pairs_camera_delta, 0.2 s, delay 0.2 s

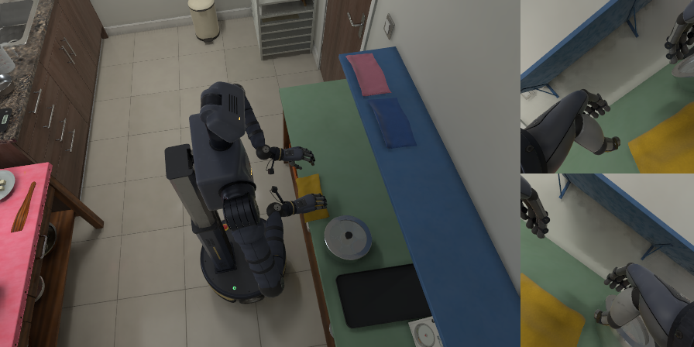R 250 133 1585, 58 22 78, 75 -50 -42, 52, tips 15 13 124, 21 80 125, 4 81 126, -13 81 122, -28 84 109. L 219 -39 1688, 62 42 66, -78 33 52, 53, tips 15 -13 125, 21 -80 125, 4 -81 126, -13 -81 121, -28 -83 109. Base. Camera 2378, -6 -50 -86

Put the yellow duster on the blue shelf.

R: position x=+2 y=+19 z=+33 grip=+1 thumb thumb_x=+0 thumb_y=+0 thumb_z=+0 index index_x=+0 index_y=+0 index_z=+0 middle middle_x=+0 middle_y=+0 middle_z=+0 ring ring_x=+0 ring_y=+0 ring_z=+0 little little_x=+0 little_y=-1 little_z=+0 | L: position x=+3 y=+20 z=+32 grip=+1 thumb thumb_x=+0 thumb_y=+0 thumb_z=+0 index index_x=+0 index_y=+0 index_z=+0 middle middle_x=+0 middle_y=+0 middle_z=+0 ring ring_x=+0 ring_y=+0 ring_z=+0 little little_x=+0 little_y=+0 little_z=+0 | base forward=+0 left=+0 turn_left=+0.0
